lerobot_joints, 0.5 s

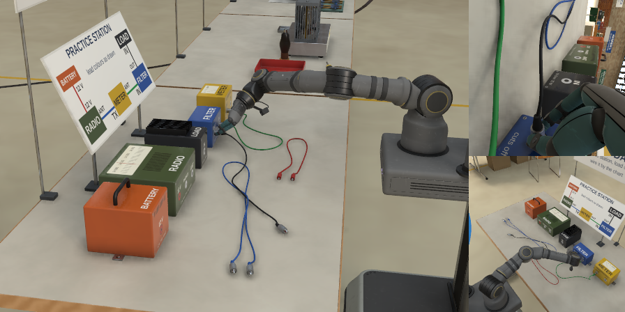R joints 163 -79 112 65 -52 -82 18, 682 -32 45, 72 1 -70, -1 100 0, 2, tips 16 30 103, 13 51 105, 6 38 53. Torso joints 438. Base. Camera 303 1862 821, 16 -90 -41, -98 -17 1
{"j1.pos": 162.9, "j2.pos": -79.3, "j3.pos": 111.5, "j4.pos": 65.0, "j5.pos": -52.5, "j6.pos": -82.5, "j7.pos": 18.2, "grip.pos": 3, "thumb_x.pos": 16.4, "thumb_y.pos": 29.9, "thumb_z.pos": 103.4, "index_x.pos": 13.0, "index_y.pos": 51.3, "index_z.pos": 105.3, "middle_x.pos": 5.6, "middle_y.pos": 37.9, "middle_z.pos": 52.7, "t1.pos": 438.2, "forward.pos": 0.0, "left.pos": 0.0, "turn_left.pos": 0.0}

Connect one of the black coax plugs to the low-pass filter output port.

{"j1.pos": 160.8, "j2.pos": -78.5, "j3.pos": 111.3, "j4.pos": 68.9, "j5.pos": -52.1, "j6.pos": -83.0, "j7.pos": 16.7, "grip.pos": 0, "thumb_x.pos": 15.4, "thumb_y.pos": 46.5, "thumb_z.pos": 96.7, "index_x.pos": 16.5, "index_y.pos": 32.1, "index_z.pos": 97.3, "middle_x.pos": 5.5, "middle_y.pos": 37.9, "middle_z.pos": 52.6, "t1.pos": 438.2, "forward.pos": 0.4, "left.pos": -0.1, "turn_left.pos": 0.0}
